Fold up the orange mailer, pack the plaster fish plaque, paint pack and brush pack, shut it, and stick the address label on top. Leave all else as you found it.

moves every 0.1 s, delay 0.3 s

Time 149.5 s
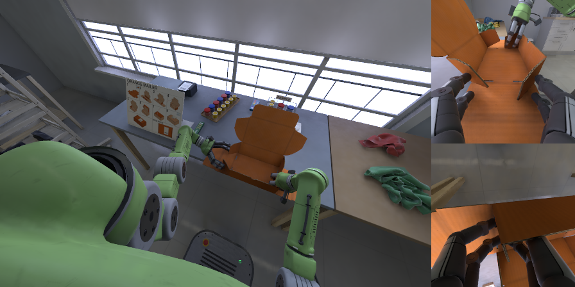C553 R575671320492592537409477535002t518483644i518500643m482508647r482490646e555635227 L515669355586534462460500408116t518565647i518433647m482435647r482565647e462618308

Rt500486502i500523503r500484500 Lt500517488i500482488m500481488r500519488
Rt500485502i500517502m500512500r500490500 Lt500517487i500481488m500481488r500519488
Rt500486502i500509501 Lt500514489i500487491m500487491
Rt500486502 Lt500507494
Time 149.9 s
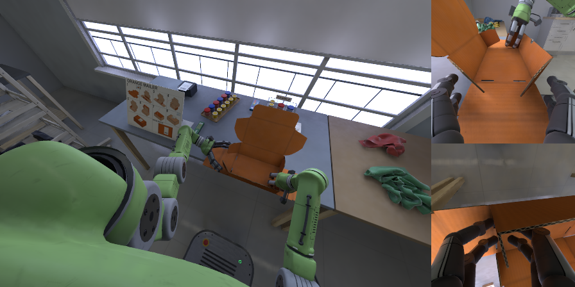C553 R575671320491592538409477535022t518476644i518514645m482520646r482479646e555635227 L515669355586534462460500408126t518584640i518414639m482414639r482586639e462618308

Rt500487502
Rt500487502
Rt501488503i500501500
Rt501488503
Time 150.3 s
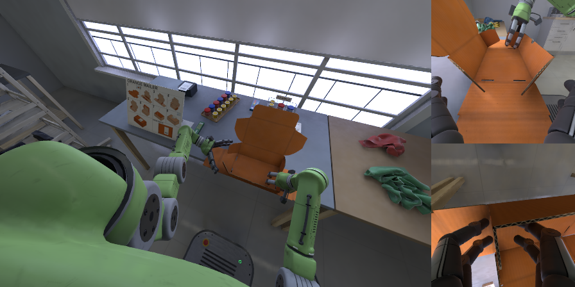C553 R575671320492592538409477535042t518468645i518527647m482527646r482473646e556635227 L515669355586534462460500408126t518601627i518398629m482398629r482602629e462618308

hold
Rt500488502
hold
hold
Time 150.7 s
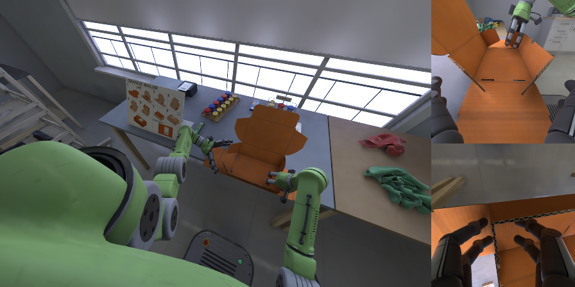C553 R575670320492592538409477535045t519467647i518528647m482527646r482473646e556635227 L516669355586534462460500408126t518601627i518399629m482398629r482602629e462618308

hold
Rt500490500
hold
hold
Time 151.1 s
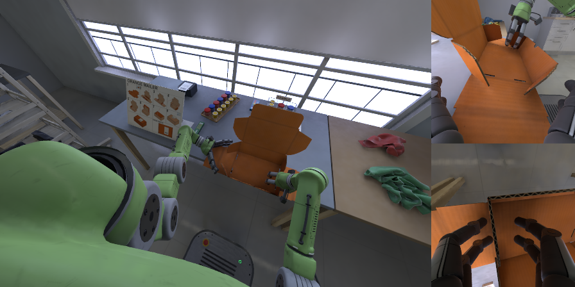C553 R575671320492592537409478536047t519465647i518528647m482527646r482473646e556635227 L515669355586534462460500408126t518601627i518399629m482398629r482602629e462618308

hold
hold
Rt500492501
hold
Rt500493501
hold
Rt499494501
hold
Rt499495501
Rt500495501
hold
Rt500496501
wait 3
Rt500496500
hold
hold
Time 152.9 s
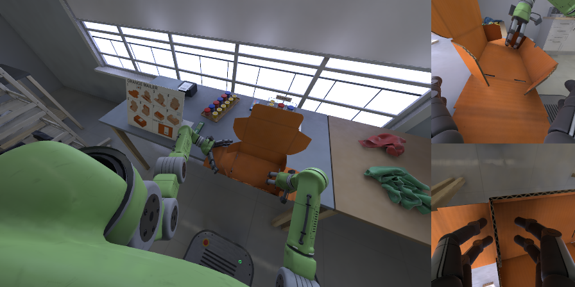C553 R575671320492593537409478536046t518465647i518528647m482527646r482473646e556635227 L515669355586534462460500408126t518601627i518399629m482398629r482602629e462618308

hold
Rt500497501
hold
hold
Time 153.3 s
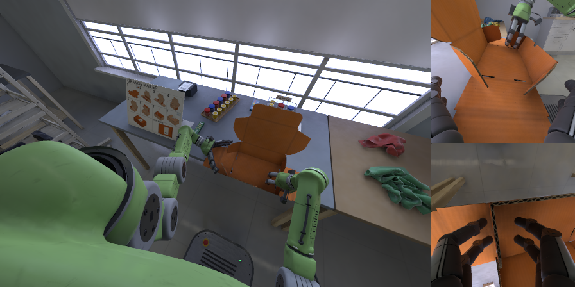C553 R575671320492592537409478536046t518465646i518528647m482527646r482473646e556635227 L515669355586534462460500408126t518601627i518399629m482398629r482602629e462618308

hold
hold
hold
hold
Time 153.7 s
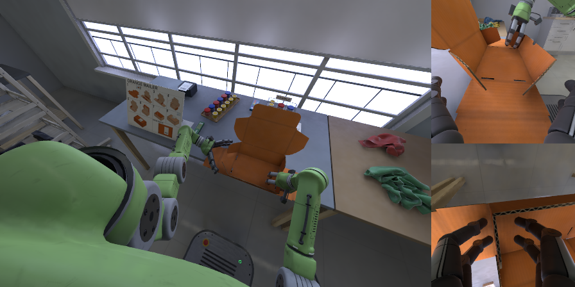C553 R575671320492593537409478536046t518466646i518528647m482527646r482473646e556635227 L515669355586534462460500408126t518601627i518399629m482398629r482602629e462618308

R499500498t500490501i500507500m500507500r500493500
R497485495t501482501i500512500m500512500r500487501
R496467493t501475500i500516500m500517500r500483501
R493454497500500501500t500481499i500518500m500518500r500482500
R491454503498500501500t500489499i500517500m500517500r500483499
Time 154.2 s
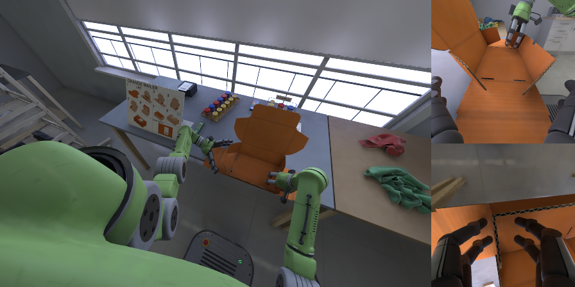C553 R575670320492592537409478536048t518465646i518529647m482529646r482472646e556635227 L515669355586534462460500408126t518601627i518399629m482398629r482602629e462618308

R487464515492499500500t500498500 Le500508497
R484476527486498500500t500502501r500494500 L501500500
R482490535481498499500t500504500 L504502500499501498500
R481503536480499498500t500505500 L507503500498502496500
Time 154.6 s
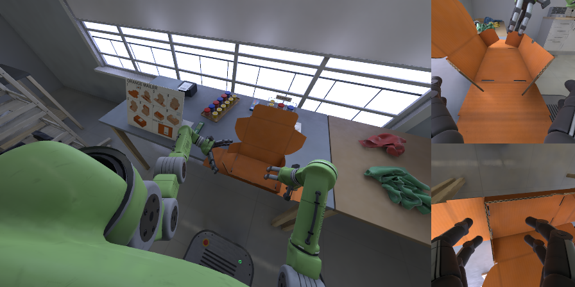C553 R572655319491593536409477536095t519439646i518550647m482550647r482451647e556630230 L515669355586534462460500408126t518601627i518399629m482398629r482602629e462618308

R480518530484499496500 L509504499498503494500
R481529522489499495500 L509503499498502495500
R484536514493500495500 L505501498499501497500
R489538508497500496500
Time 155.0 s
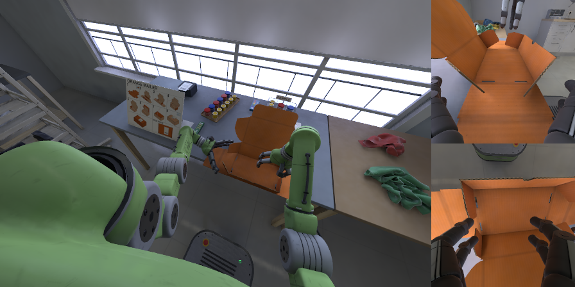C553 R565650331492599513408488538096t519442647i518555647m482555647r482444647e558616252 L517670355586531461459500409126t518601627i518399629m482398629r482602629e462620309

R495538503499500498500
R500535500
R501528498
R501521498
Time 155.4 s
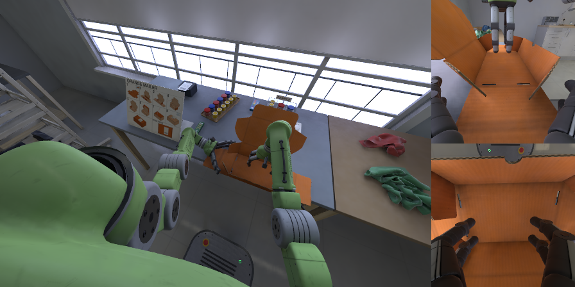C553 R559663338499600500408499538095t519444647i518555647m482555647r482444647e555616262 L519671355587526458457500410126t518601627i518399629m482398629r482602629e463620312

R500511498
hold
hold
Ri500501500m500501500
